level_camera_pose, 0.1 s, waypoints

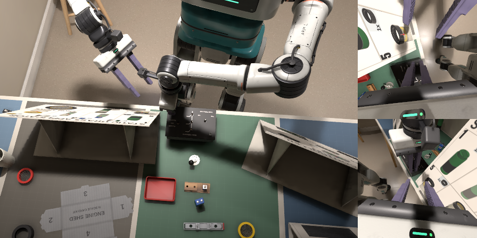R -123 898 468, 53 72 -45, -65 0 -76, 50. L -25 963 419, 0 100 0, 18 0 98, 16. Base. Camera 1023, 0 93 37, 100 0 0
R469725367553572455435500424050 L494741355500600500518500598016 B500500500

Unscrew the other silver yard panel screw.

L494741355500600500565500576017
